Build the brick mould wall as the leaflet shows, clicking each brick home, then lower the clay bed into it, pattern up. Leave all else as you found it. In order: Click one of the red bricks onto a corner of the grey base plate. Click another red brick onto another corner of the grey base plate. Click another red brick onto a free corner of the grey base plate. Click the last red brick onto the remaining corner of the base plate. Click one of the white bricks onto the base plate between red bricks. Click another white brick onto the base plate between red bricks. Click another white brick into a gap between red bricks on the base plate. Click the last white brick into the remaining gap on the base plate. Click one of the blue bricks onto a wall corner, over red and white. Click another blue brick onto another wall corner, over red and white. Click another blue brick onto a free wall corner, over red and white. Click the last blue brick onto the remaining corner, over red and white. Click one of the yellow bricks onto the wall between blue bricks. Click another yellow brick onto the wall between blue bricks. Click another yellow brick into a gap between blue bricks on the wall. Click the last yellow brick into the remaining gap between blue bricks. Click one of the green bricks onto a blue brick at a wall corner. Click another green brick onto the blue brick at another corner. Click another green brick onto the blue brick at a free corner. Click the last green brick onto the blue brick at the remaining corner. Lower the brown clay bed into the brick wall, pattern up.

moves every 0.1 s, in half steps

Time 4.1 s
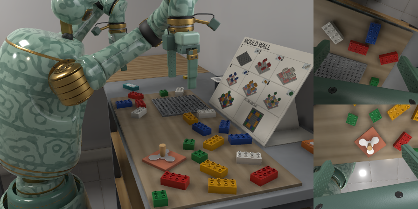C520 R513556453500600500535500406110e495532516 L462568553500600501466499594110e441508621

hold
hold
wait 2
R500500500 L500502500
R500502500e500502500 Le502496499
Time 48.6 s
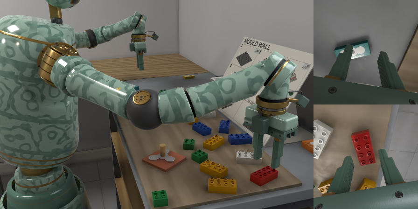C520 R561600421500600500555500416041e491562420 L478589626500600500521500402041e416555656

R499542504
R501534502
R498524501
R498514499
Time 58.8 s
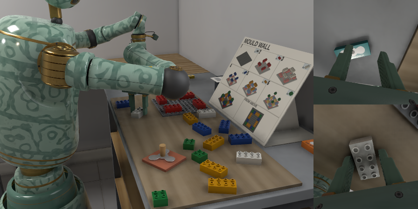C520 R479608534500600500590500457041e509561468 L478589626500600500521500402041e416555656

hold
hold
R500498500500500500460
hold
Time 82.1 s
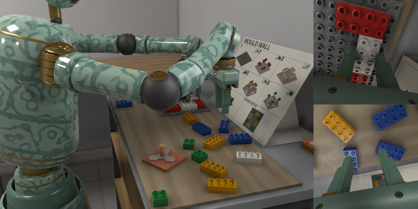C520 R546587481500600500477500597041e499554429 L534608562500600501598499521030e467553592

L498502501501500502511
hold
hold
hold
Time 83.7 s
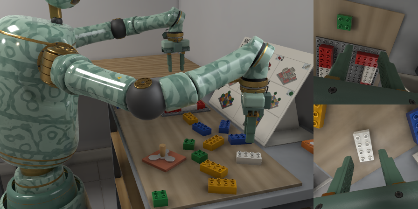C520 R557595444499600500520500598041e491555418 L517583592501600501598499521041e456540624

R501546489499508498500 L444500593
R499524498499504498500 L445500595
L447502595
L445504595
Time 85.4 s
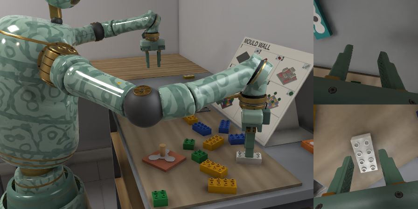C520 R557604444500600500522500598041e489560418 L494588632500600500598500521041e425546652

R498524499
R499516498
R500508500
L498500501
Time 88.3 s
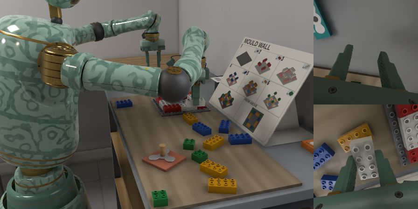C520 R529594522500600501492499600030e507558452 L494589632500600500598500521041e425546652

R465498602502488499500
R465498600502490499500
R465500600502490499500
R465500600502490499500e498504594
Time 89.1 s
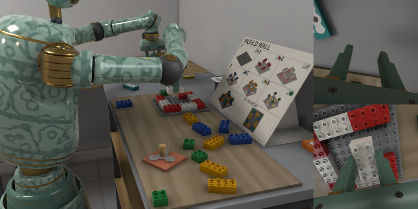C520 R513596565499600501480499598030e506557491 L494589632500600500598500521041e425546652

R480518557e479514555
R486520535
R494514516
R499504504500500500500
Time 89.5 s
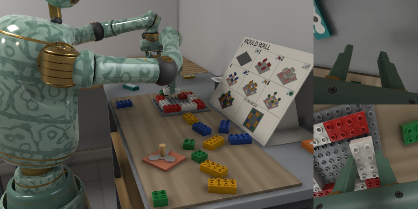C520 R511599571499600502479498598030e502560499 L494589632500600500598500521041e425546652

hold
R499498498
hold
hold
hold
R499500498
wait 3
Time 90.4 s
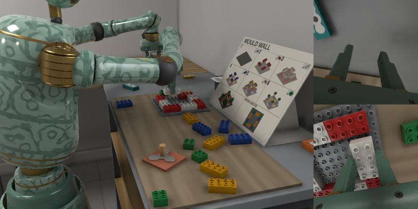C520 R511599571499600502479498598030e502560499 L494589632500600500598500521041e425546652

R498504499500498492500
R498508499500496484500
R498510499501498487500
R498508499
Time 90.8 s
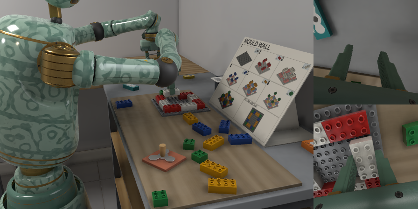C520 R511601571507600502478500597030e503561498 L494589632500600500598500521041e425546652

R495504497
R495502497499500502500
R496504499498500509500
R498510501497500513500
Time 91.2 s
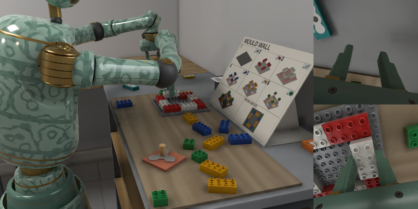C520 R510602571504600501478500598030e502562499 L494589632500600500598500521041e425546652

R499514498
R499514498
R499510498
R500506500
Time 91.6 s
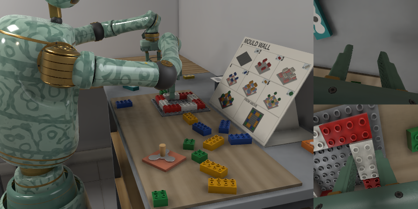C520 R510605571500600500478500598030e502563499 L494589632500600500598500521041e425546652

R498502501
R499502502
hold
R498504501
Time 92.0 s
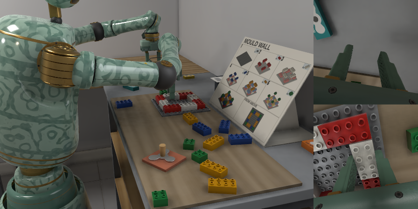C520 R510605571500600500478500597030e502564499 L494589632500600500598500521041e425546652

R498508499
R499514498
R499522498
R499528498
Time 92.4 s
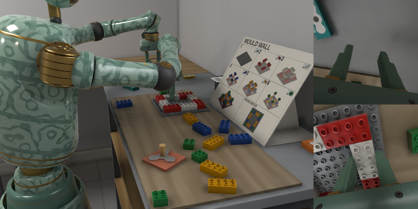C520 R510606571501600501478499597030e501564499 L493588632500600500598500521041e425546652

R498526499
R498524499
R498514499
R498506499
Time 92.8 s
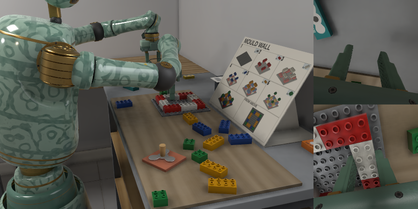C520 R510606571501600501478499597030e502564499 L494589632500600500598500521041e425546652

R498504499 L500498500
hold
hold
hold
R498504499499500502511
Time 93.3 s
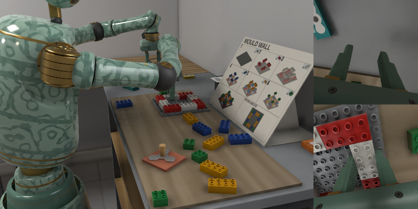C520 R510606571501600501478499597030e502564499 L494588632500600500598500521041e425546652

hold
R500502500500500500500
R500498500
R499494498
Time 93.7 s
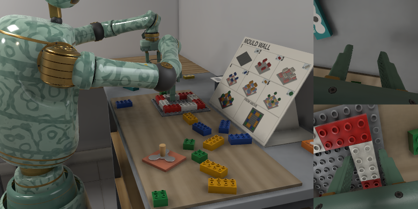C520 R510607571500600501478500597041e501565499 L494588632500600500598500521041e425546652

R499480498
R496464499
R478450495
R456444491
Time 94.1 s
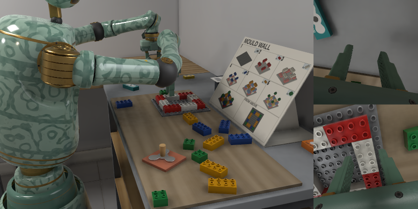C520 R508600571501600501477500597041e503560499 L494589632500600500598500521041e425545652

R432456485500498500500
R412472482501496502500
R399486479499494502500
R397494478498492501500e502488499
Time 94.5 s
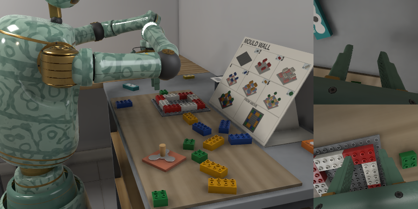C520 R492594567501600501475499597041e505553496 L494589632500600500598500521041e425546652

R395500478499492502500e500494506
R397502478499492502500e497494511
R406508480499494502500
R416514481499496502500
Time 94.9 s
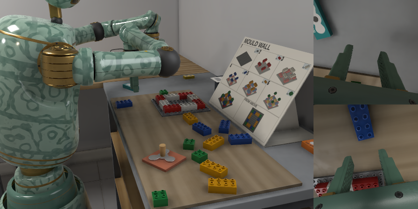C520 R471594562501600500470500595041e504552498 L494588632500600500598500521041e425546652

R439520487501496502500
R461522492
R482514496
R493504498
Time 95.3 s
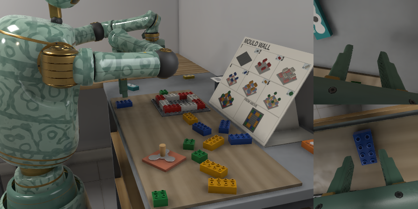C520 R462598560500600501468499595041e503554500 L494589632500600500598500521041e425546652

hold
hold
R498518499
R496536499
R496540499
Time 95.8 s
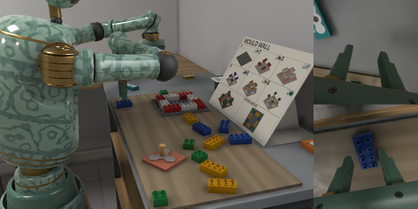C520 R461602559500600500468500595041e503557499 L494589632500600500598500521041e425546652

R498532501499500498500
R498524501
R498516501e496522499
R499508498
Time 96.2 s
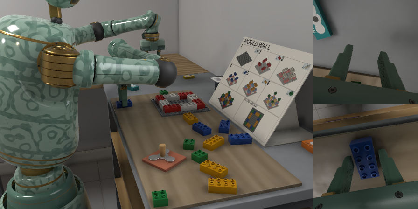C520 R461608560500600500468500595041e502562499 L494589632500600500598500521041e425546652

hold
hold
hold
R498498501500500500460
hold
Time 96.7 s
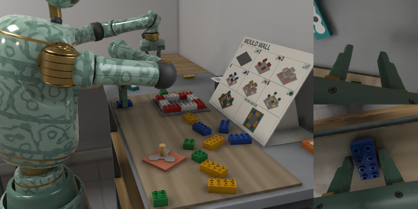C520 R461608559500600500468500595034e502563499 L494589632500600500598500521041e425546652

hold
hold
R500490500
R502472499
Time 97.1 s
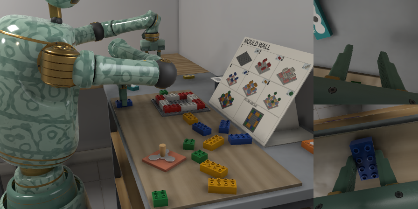C520 R461607560500600500468500595030e502562499 L494589632500600500598500521041e425546652

R516454504
R537442509500502500500
R563446512500504500500
R585462517500506500500
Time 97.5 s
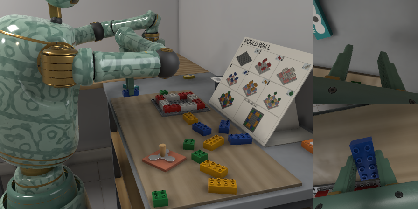C520 R471596562500600500470500595030e504553498 L494589632500600500598500521041e425546652

R599480521500508500500e506502484
R605492522502508499500e504514491
R600502519501508498500e501518496
R591508517501506498500
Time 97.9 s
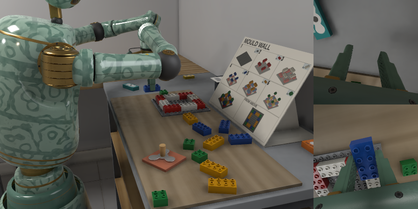C520 R493595567500600500475500597030e505555496 L494589632500600500598500521041e425546652

R573516516501504498500
R551522511
R528520505499502498500
R511510501
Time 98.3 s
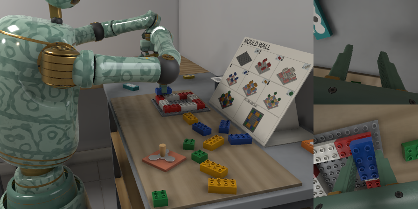C520 R502599569500600500477500597030e504558497 L494589632500600500598500521041e425546652

hold
hold
hold
hold
R498506501
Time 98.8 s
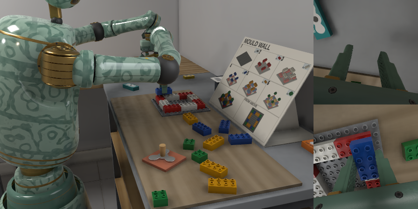C520 R502599569500600500477500597030e504559497 L494589632500600500598500521041e425546652

R496514499
R496512499
R498506499
R499502498
R501502498
hold
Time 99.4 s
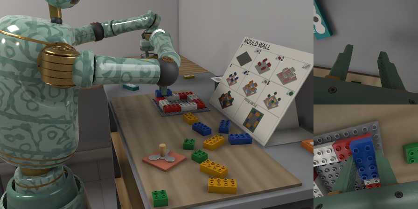C520 R502601569500600500477500597030e503560497 L494589632500600500598500521041e425546652

R502502499
hold
R499502502
R498502501
R498504501
R499508498
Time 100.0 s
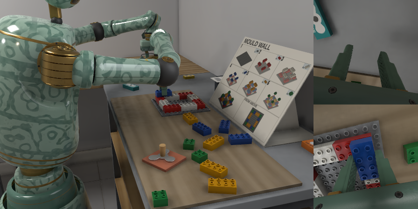C520 R502601569500600500477500597030e503560497 L494589632500600500598500521041e425546652

R500514500
R500522500
R500528500
R498526501
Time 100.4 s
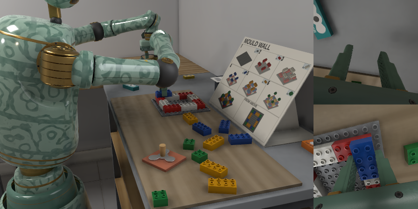C520 R502602569501600501477500597030e503561497 L493588631500600500598500521041e425546652

hold
R498514499
R498506499
R498504499
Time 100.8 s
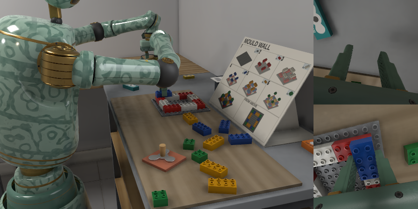C520 R502602569501600501477500597030e503561497 L494589632500600500598500521041e425546652

hold
hold
hold
R498504501501500502511
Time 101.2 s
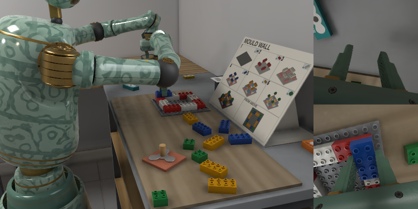C520 R502602569501600501477500597030e503561497 L494588632500600500598500521041e425546652

hold
hold
hold
R499496498
R499478498
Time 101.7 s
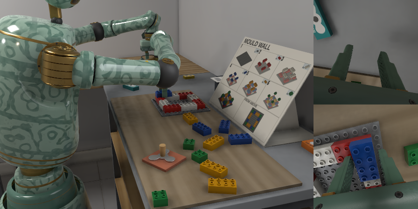C520 R502602569500600501477499597041e503561497 L494589632500600500598500521041e425546652

R501458496500502500500
R508452477499512498500
R517458454500522500500
R524470434500530500500
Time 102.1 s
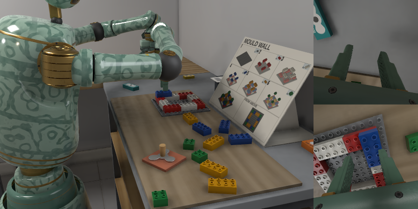C520 R504594564501600501485499599041e506554492 L494589632500600500598500521041e425546652

R528482420500534500500e519484425
R531488415498538501500e515490417
R531494413499538502500
R531498413499538502500
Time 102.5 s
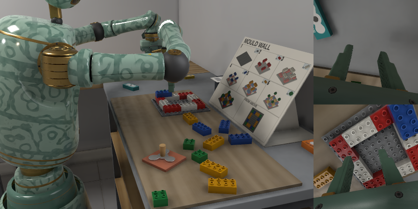C520 R511591547500600501512499599041e510551475 L494589632500600500598500521041e425546652

R531498413500538500500
R531498415500538500500
R529500416498538501500
R531500415498538501500
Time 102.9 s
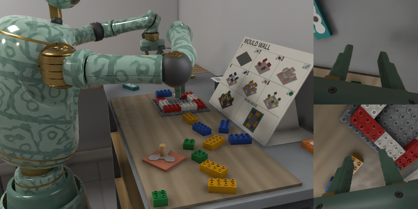C520 R518591529500600501539499592041e509549457 L494589632500600500598500521041e425546652

R531498415498536501500
R531500415498536501500
R531504413500538500500
R529508416500538500500
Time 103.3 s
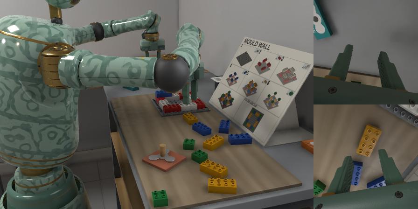C520 R526591511500600500563499578041e505548441 L494589632500600500598500521041e425546652

R528512418498538501500
R525518429498538501500
R522522442500536500500
R514524461500530500500
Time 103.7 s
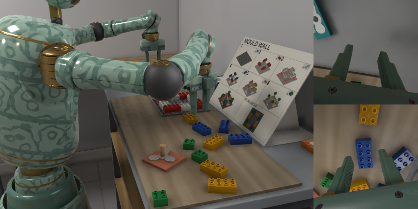C520 R532595496500600500582500557041e500549430 L494589632500600500598500521041e425546652

R506524478498524501500
R502516491498514499500
hold
R498500501500500500500
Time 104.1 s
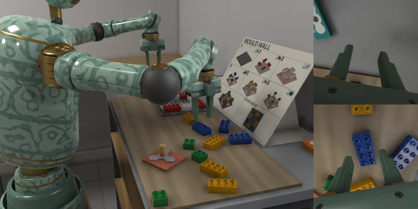C520 R533598493500600500588500548041e499550429 L494589632500600500598500521041e425546652

hold
R498502501
R498516499
R495532497
R498538499
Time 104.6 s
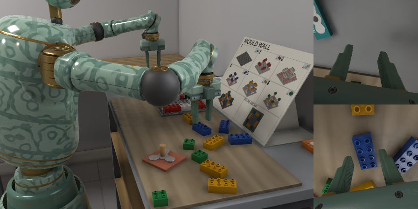C520 R532602493500600500588500548041e499552428 L494589632500600500598500521041e425546652

R498532499
R498522501
R499516498
R500508500
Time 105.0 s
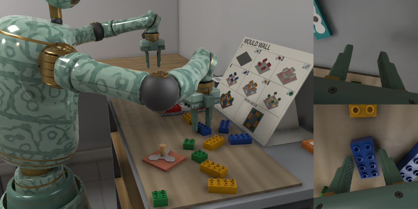C520 R532608493500600500588500548041e498555428 L494589632500600500598500521041e425546652

hold
hold
hold
R498498499500500500460
hold
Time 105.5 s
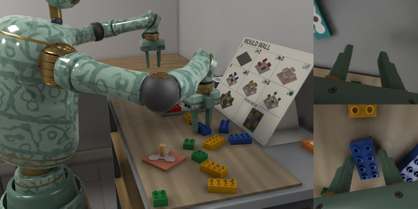C520 R532608493500600500588500548031e498555428 L494589632500600500598500521041e425546652

hold
R500498500
R501488502
R497470505
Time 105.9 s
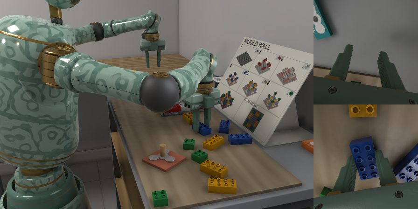C520 R532607493500600500588500548030e498555428 L494589632500600500598500521041e425546652

R488454518500502500500
R479444539500506500500
R467446563500510500500
R455460580500512500500
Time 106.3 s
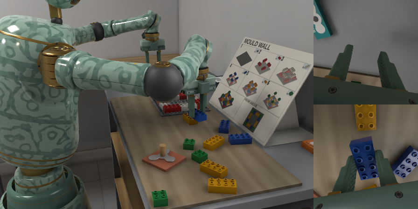C520 R528597501500600500590500544030e501549433 L494589632500600500598500521041e425546652

R449476590502514499500
R448488594502518499500
R447496597502518499500
R447500597502516499500e522494583
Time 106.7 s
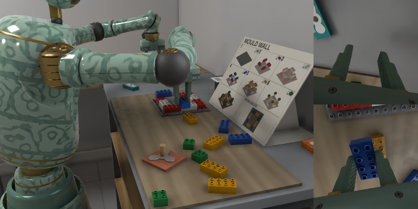C520 R517594520501600500594499533030e507544448 L494589632500600500598500521041e425546652

R447504591502514499500
R454510583502512499500
R464516567502510499500
R475522546
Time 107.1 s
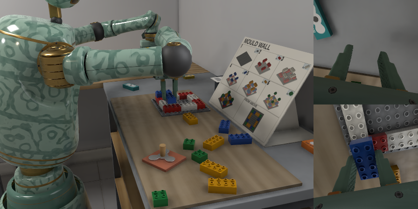C520 R507596538501600500597499524030e510544464 L494589632500600500598500521041e425546652

R484520525
hold
R498500501500502500500
hold
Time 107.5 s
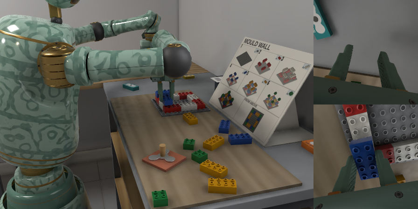C520 R505599541501600501597499523030e510545467 L494589632500600500598500521041e425546652

R500498500500500500500
R500502500
R500510500498500501500
R500512500
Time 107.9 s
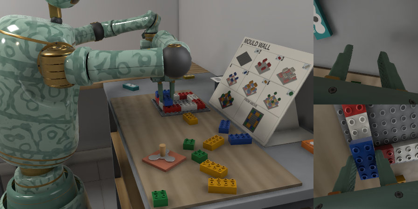C520 R505600541500600500597500523030e510546468 L494589632500600500598500521041e425546652

R499508502
hold
R497500497
R497500497501500502500
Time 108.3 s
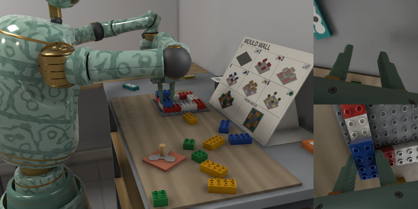C520 R505601541500600500597500523030e510546468 L494589632500600500598500521041e425546652

R499500496
R499500498
R502500499
hold
